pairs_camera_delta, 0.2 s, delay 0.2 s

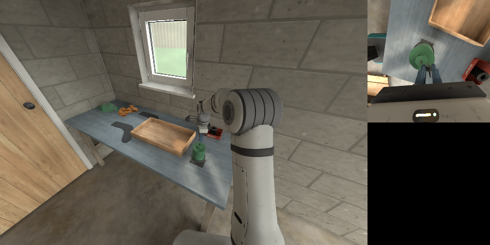R 108 102 772, 0 81 59, 3 -59 81, 14. Base. Camera 727, 0 -82 -58

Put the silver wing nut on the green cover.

position x=-10 y=+15 z=-13 rotation rx=-0.4 ry=-2.8 rz=-1.8 grip=-14 | base forward=+0 left=+0 turn_left=+0.0
